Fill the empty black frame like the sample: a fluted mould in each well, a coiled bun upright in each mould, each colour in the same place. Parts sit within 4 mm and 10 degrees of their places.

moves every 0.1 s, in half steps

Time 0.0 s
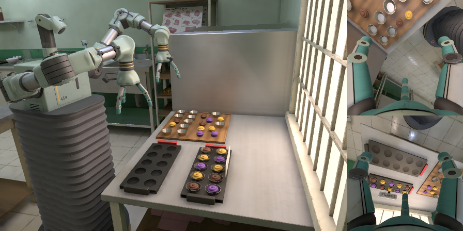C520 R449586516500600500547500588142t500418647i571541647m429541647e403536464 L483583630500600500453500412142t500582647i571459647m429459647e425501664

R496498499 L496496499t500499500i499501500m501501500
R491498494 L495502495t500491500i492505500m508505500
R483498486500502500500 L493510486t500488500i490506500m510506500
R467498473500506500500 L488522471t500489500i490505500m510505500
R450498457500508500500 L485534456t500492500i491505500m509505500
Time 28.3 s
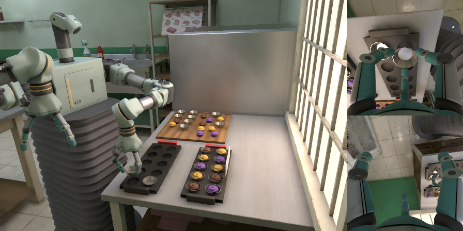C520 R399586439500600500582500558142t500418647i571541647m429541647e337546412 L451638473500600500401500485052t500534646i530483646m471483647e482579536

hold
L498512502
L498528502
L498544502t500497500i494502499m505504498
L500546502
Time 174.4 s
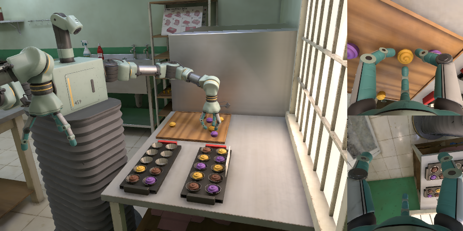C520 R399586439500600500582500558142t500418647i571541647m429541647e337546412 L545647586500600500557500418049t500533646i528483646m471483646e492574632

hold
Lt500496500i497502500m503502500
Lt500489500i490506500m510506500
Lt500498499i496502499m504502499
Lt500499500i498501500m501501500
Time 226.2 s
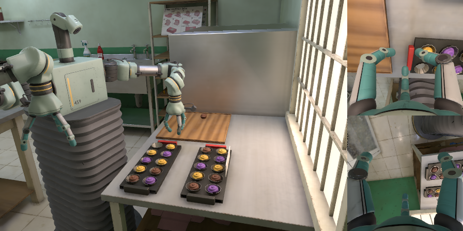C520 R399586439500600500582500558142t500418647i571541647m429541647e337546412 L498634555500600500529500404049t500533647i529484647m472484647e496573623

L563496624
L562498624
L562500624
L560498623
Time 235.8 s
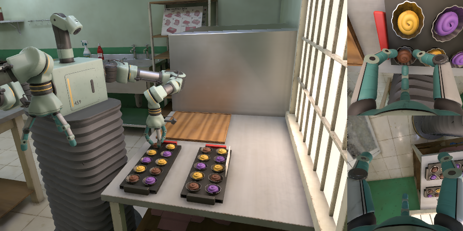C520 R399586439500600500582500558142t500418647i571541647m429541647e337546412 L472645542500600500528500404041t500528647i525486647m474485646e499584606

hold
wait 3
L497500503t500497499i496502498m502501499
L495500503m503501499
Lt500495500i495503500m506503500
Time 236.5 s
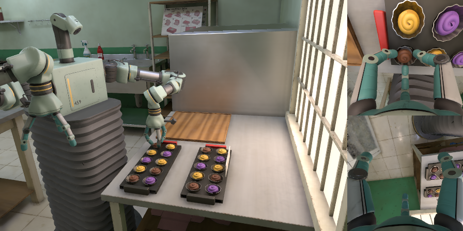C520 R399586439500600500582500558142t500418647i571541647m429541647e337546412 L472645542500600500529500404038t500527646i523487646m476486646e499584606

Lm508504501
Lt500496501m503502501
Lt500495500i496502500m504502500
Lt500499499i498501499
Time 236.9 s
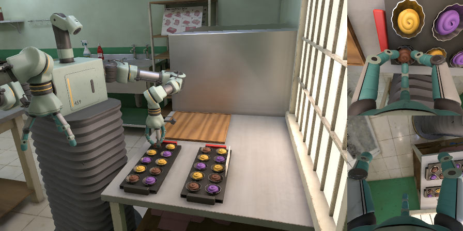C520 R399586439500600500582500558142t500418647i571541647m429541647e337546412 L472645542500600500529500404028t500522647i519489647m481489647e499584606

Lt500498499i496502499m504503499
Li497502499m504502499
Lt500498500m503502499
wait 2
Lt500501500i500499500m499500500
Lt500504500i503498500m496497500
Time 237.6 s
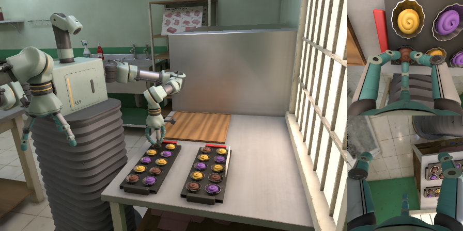C520 R399586439500600500582500558142t500418647i571541647m429541647e337546412 L472645542500600500528500404023t500521646i517490646m484491646e499584606

Lt500506501i505497501m493496501
Li505497501
hold
Lt500501500
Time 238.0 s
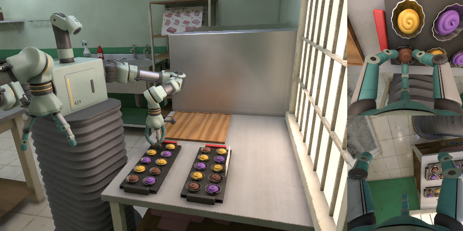C520 R399586439500600500582500558142t500418647i571541647m429541647e337546412 L472645542500600500528500404036t500526647i522487647m478487647e499584606

hold
hold
L498486502
L500472502t500503500i504498500m497498500
L499448504t500512500i511494500m489494500
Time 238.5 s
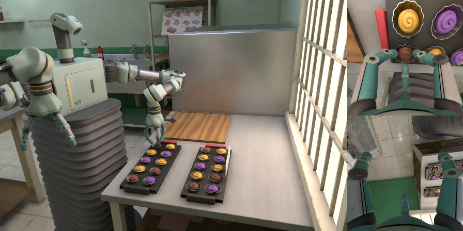C520 R399586439500600500582500558142t500418647i571541647m429541647e337546412 L472642542500600500528500404040t500528647i524486647m476486647e500583606

L503428507t500518500i516491500m484491500
L509406514
L519396525
L534402544
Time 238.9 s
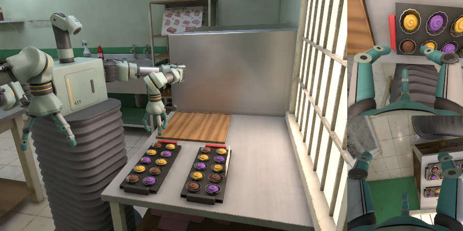C520 R399586439500600500582500558142t500418647i571541647m429541647e337546412 L474626545500600500529500404072t500545647i538478647m462478647e501573608

L548420563
L561452578
L568478586
L564494583
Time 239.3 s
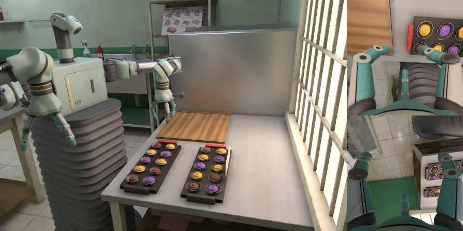C520 R399586439500600500582500558142t500418647i571541647m429541647e337546412 L485618558500600500529500404074t500545647i539477647m461478647e497565625

L554498571
L540498552
L525498534
L513498517
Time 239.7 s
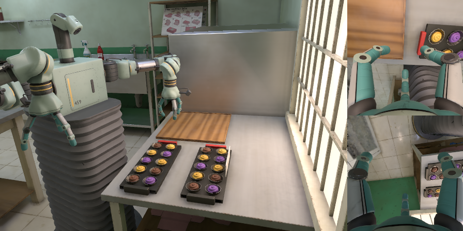C520 R399586439500600500582500558142t500418647i571541647m429541647e337546412 L492618567500600500528500404074t500545647i539477647m461478647e491564637

hold
hold
L498498502
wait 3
L498498500
hold
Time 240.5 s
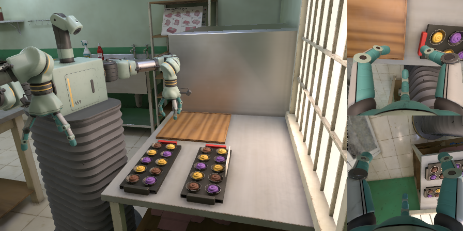C520 R399586439500600500582500558142t500418647i571541647m429541647e337546412 L492618567500600500528500404074t500545647i539477647m461478647e491564637

hold
hold
hold
hold
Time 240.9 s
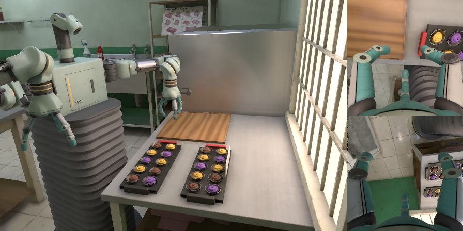C520 R399586439500600500582500558142t500418647i571541647m429541647e337546412 L492618567500600500529500404074t500545647i539477647m461478647e491564637

hold
hold
hold
hold
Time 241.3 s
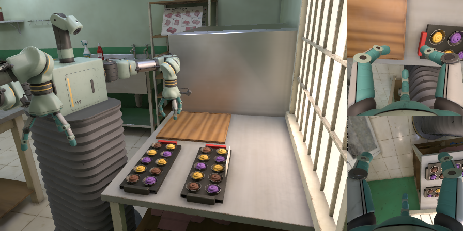C520 R399586439500600500582500558142t500418647i571541647m429541647e337546412 L492618567500600500528500404074t500545647i539477647m461478647e491564637

done
